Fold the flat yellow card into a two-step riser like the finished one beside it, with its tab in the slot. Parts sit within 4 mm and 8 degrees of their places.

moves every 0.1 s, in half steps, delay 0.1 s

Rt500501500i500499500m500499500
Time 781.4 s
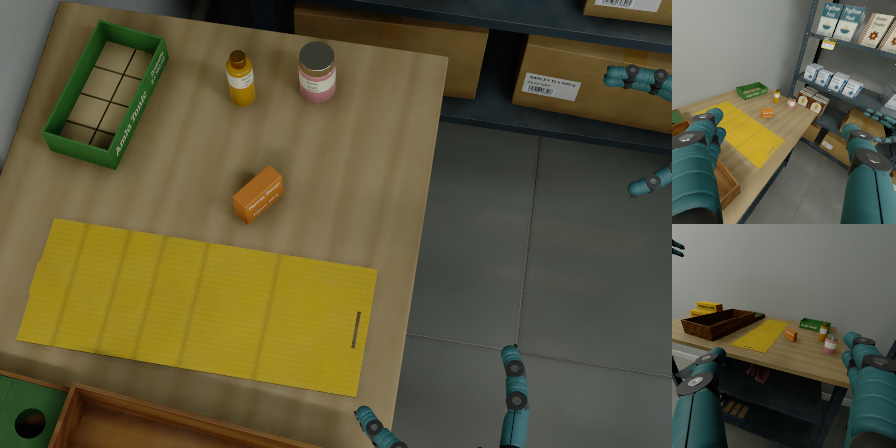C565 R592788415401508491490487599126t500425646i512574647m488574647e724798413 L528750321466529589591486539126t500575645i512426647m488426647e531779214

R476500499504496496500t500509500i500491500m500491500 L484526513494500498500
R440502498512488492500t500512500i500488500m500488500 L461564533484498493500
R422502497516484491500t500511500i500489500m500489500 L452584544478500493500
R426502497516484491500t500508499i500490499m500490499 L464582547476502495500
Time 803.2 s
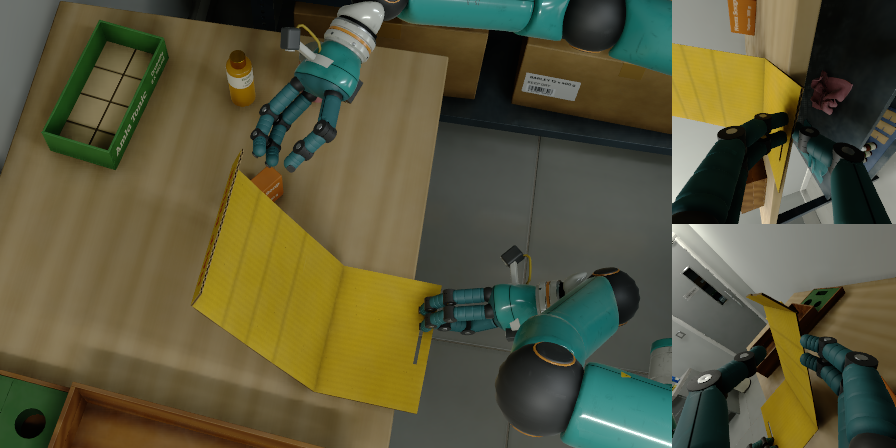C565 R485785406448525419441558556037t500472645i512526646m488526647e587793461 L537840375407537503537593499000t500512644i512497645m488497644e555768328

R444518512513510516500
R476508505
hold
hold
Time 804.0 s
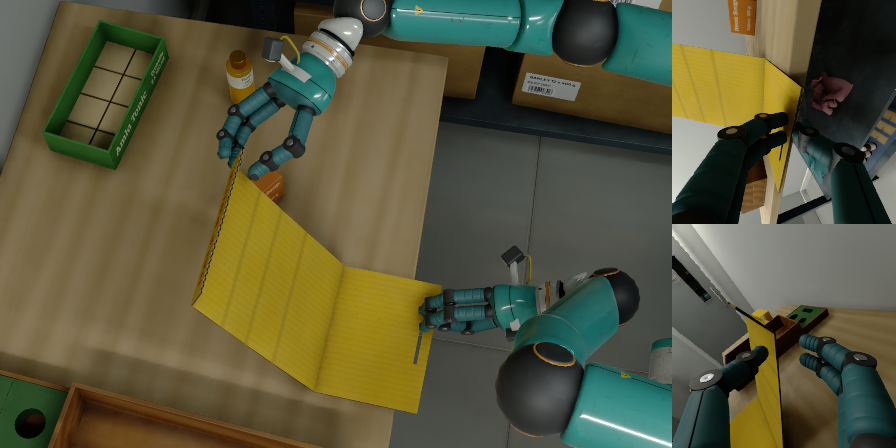C565 R477786404440523423435542564032t500475645i512524646m488524646e584792455 L537840375407537503537593499000t500512644i512497645m488497644e555768328

R513490460500492512500t500505500i500496500m500495500
R537482479499486522500t500505500i500496500m500495500
R554478492499484528500t500505500i500496500m500495500
R562478490499480532500t500505500i500496500m500495500
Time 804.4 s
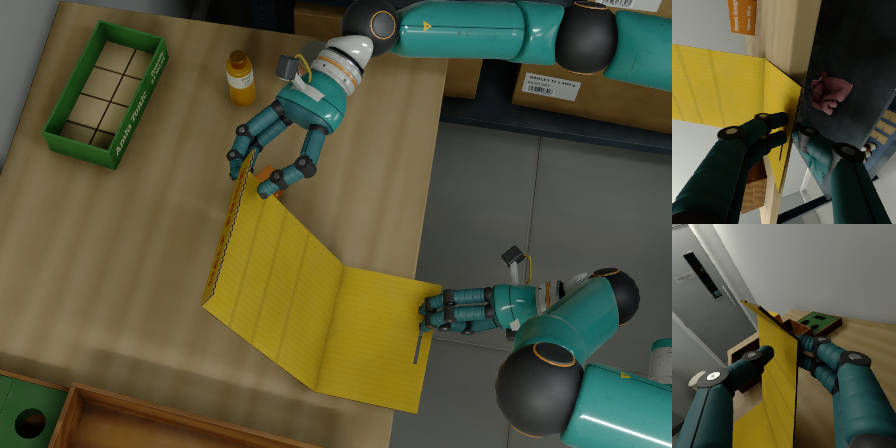C565 R482783396443515419426534559021t500481645i512519646m488518647e585796454 L537840375407537503537593499000t500512644i512497645m488497644e555768328

R564480488501478534500t500505500i500496500m500495500
R563484486501478532500t500505500i500496500m500495500
R559490486503480530500t500505500i500496500m500495500
R554494488503482526500t500505500i500496500m500495500
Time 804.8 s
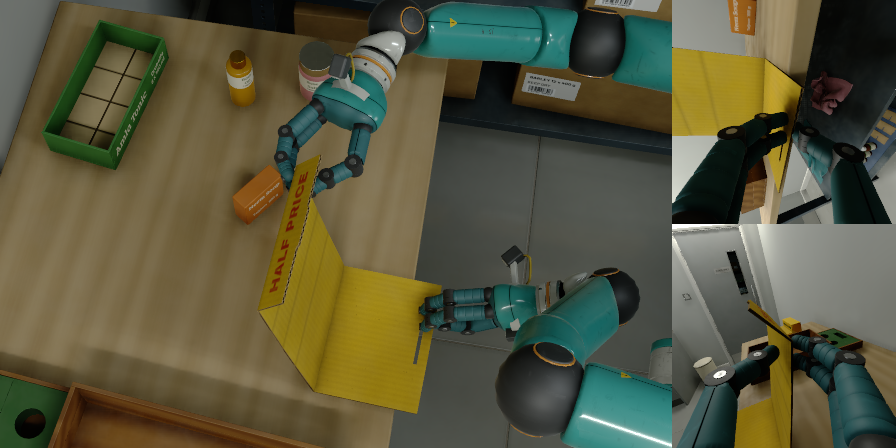C565 R496779393454503411412513546010t500487645i512515646m488513647e590804458 L537840375407537503537593499000t500512644i512497645m488497644e555768328

R542498492503484520500t500505500i500496500m500495500 Lt500469478i500519490m500517492
R528498493503490514500t500505500i500496500m500494500
R514500497502494508500t500504500i500496500m500494500
Rt500499500i500495500m500499499
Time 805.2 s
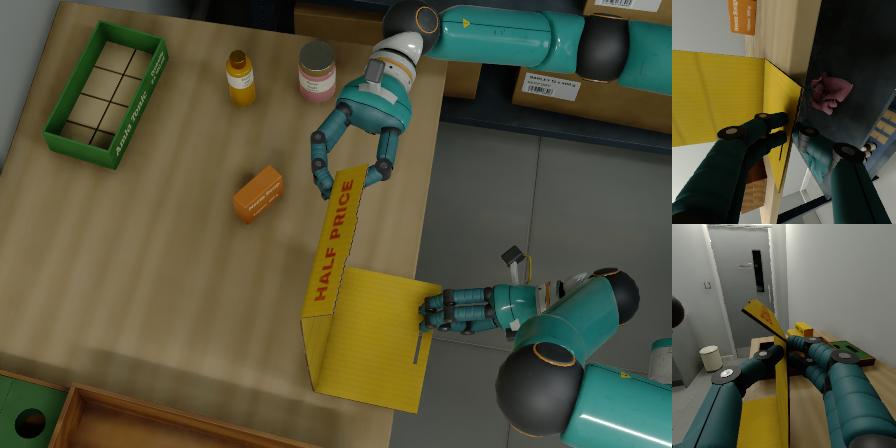C565 R504778392462500408408499538001t500492646i512511646m488509648e593808459 L537840375407537503537593499000t500512644i512497645m488497645e555768328

R500500498i500495500
Rt500513493i500492496m500488494
Rt500526485i500484491m500479490
Rt500534477i500477486m500473485
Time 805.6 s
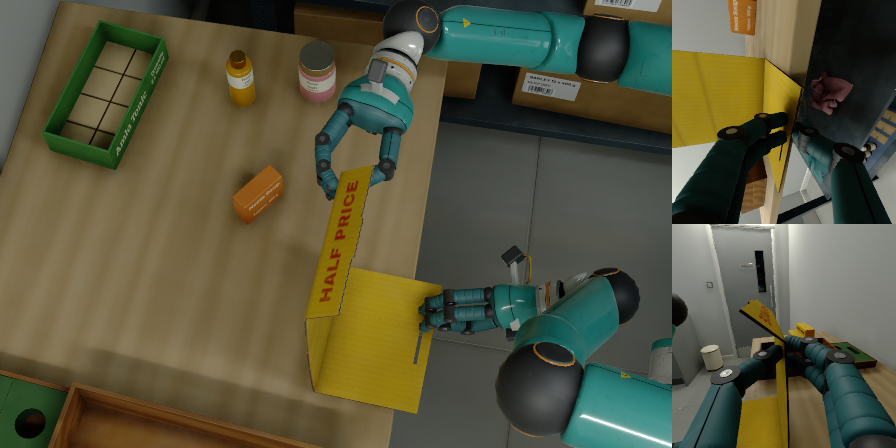C565 R505778391463500407407499537000t500492645i512508646m488507646e593809459 L537840375407537503537593499000t500512644i512497645m488497645e555768328

hold
Rt500531479m500473485
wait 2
R500500500491500462500
R502500498483502423500
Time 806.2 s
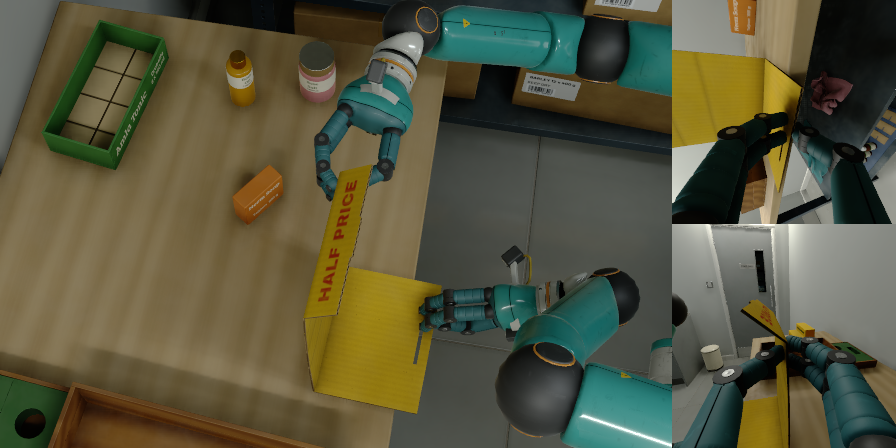C565 R505778391463500407407503537000t500494644i512508646m488508646e593809459 L537840375407537503537593499000t500512644i512497645m488497645e555768328

R502500498481502411500
R500504500481502413500
R498508500481502415500i500480488m500469483
R498514500481500415500
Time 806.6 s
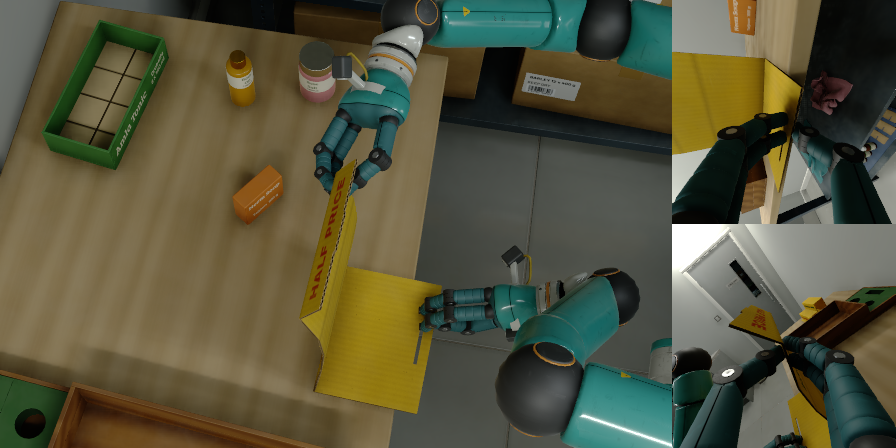C565 R505779391465511407429562534000t500494644i512505645m488511648e592801463 L537840375407537503537593499000t500512644i512497645m488497645e555768328

R498520500481500415500i500481489m500466481
R498524500483502413500
R498530500483500411500
R496532500481500409500
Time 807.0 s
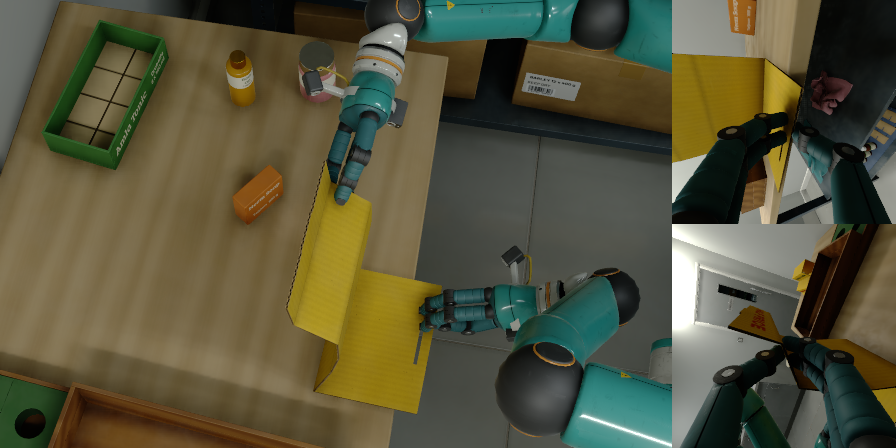C565 R505783391474518405481595524000t500494644i512505645m488511648e590795463 L537840375407537503537593499000t500512644i512497645m488497645e555768328

R494534498481500405500
R496534500482500403500
R496534500480500399500
R496532500480500403500
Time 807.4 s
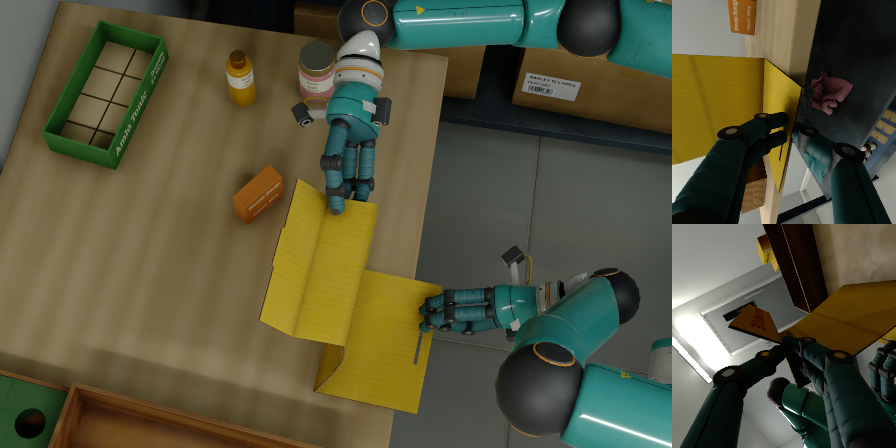C565 R505791392487518402548587510000t500494644i512505645m488511648e586792458 L537840375407537503537593499000t500512644i512497645m488497645e555768328

R498520498488500440500
R500506498497500478500
hold
hold
